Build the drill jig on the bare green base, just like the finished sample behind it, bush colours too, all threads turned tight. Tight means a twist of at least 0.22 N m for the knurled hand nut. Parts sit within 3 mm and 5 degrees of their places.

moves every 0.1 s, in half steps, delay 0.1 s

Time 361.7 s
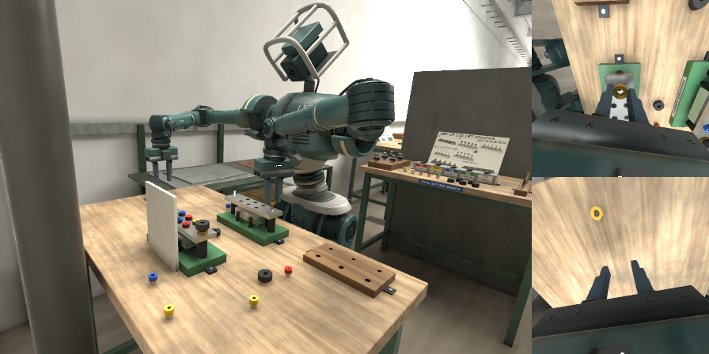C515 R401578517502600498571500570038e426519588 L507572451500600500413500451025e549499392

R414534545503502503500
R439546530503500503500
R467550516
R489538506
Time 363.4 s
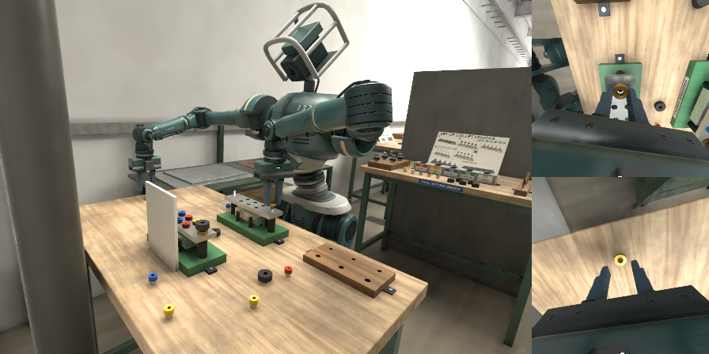C515 R383590526500600500572500569038e425521587 L507573452500600500413500451025e548501392

L500528500e492510501
L500522500
L500514500
hold
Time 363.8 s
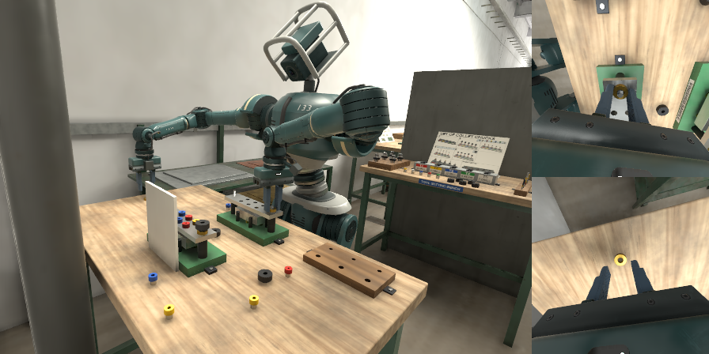C515 R383590526500600500572500569038e425521587 L507578452500600500413500451025e546503392

hold
L500504500500500500510
L500504500500500500508
hold
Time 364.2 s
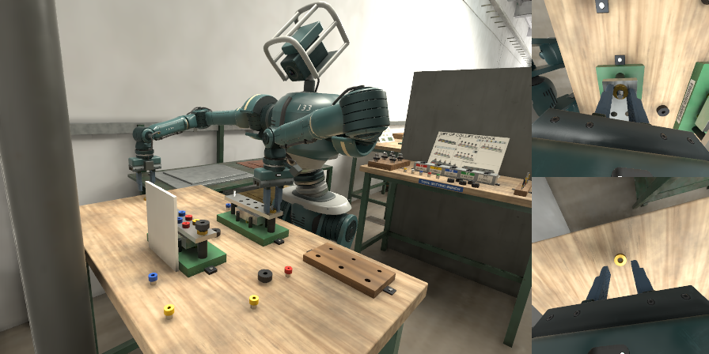C515 R383590527500600500572500569038e425521587 L507579452500600500413500451029e546503392

hold
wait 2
R501512497
R501526497
R502542499
